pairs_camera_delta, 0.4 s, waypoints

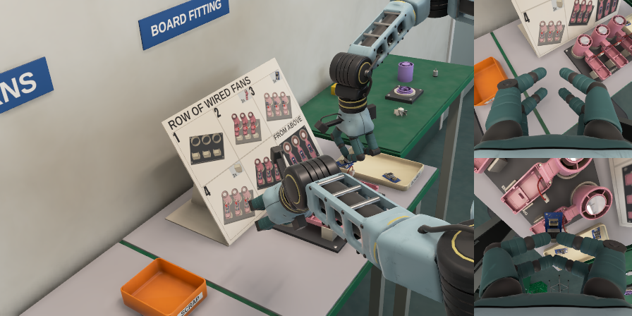R 270 3 1237, 16 83 53, -36 -45 82, 6, tips 18 -10 109, 19 12 109, -19 5 108, -19 -6 108. L 69 100 991, -19 29 94, 94 -23 26, 18, tips 19 17 131, 19 -17 131, -19 -17 131, -19 17 131. Base. Camera 752, -8 -86 -50

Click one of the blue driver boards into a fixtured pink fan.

R: position x=-31 y=+53 z=-75 rotation rx=+2.4 ry=+29.1 rz=+17.4 grip=-6 thumb thumb_x=+0 thumb_y=+5 thumb_z=-4 index index_x=+0 index_y=-10 index_z=-7 middle middle_x=+0 middle_y=-6 middle_z=-4 ring ring_x=+0 ring_y=+7 ring_z=-5 | L: position x=+0 y=+0 z=+0 thumb thumb_x=+0 thumb_y=+0 thumb_z=+0 index index_x=+0 index_y=+0 index_z=-1 middle middle_x=+0 middle_y=+0 middle_z=+0 ring ring_x=+0 ring_y=+0 ring_z=+0 | base forward=+0 left=+0 turn_left=+0.0
